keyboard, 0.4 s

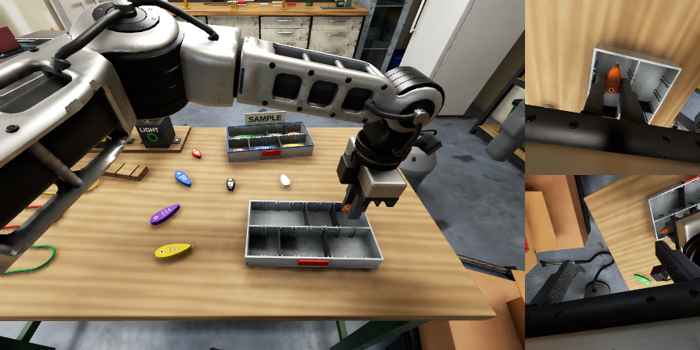R 308 136 168, 0 100 0, -98 0 18, 110. L 167 325 244, 0 100 0, -2 0 -100, 20. Base. Head 6 45. Camera 1224, 0 70 71, 100 0 0

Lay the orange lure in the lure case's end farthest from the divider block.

L> a1 f6 w1 x6
